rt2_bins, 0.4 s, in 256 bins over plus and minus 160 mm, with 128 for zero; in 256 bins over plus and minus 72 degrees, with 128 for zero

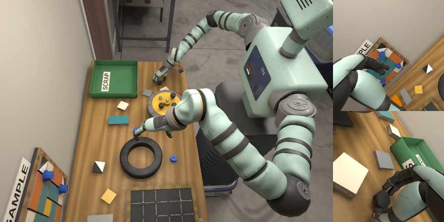R 409 -323 877, 0 0 -100, 94 35 0, 35, tips 12 16 104, 20 63 105, 5 63 105. L 487 277 1311, 0 0 -100, -100 0 0, 81, tips 13 10 103, 20 -89 104, 5 -89 105. Base. Camera 523 581 1898, -11 -55 -83, -99 7 9

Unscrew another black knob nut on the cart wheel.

0 129 135 160 128 128 121 151 129 129 128 128 127 128 128 128 128 128 128 128 128 128 128 0 128 128 128 128 128 128 128 128 128 128 128 128
